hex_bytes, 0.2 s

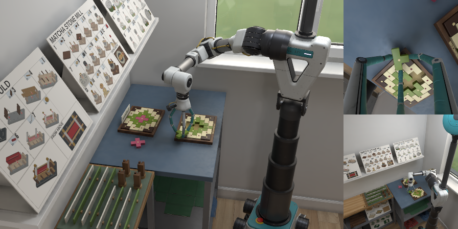R 51 1266 1762, 0 100 -1, -9 1 100, 53, tips 0 -33 199, 29 17 200, -28 16 199. Base. Camera 2198, 0 55 83, 100 0 0

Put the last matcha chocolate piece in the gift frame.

6F59FD8097F18034D4C89800800800800800800800800800800800800
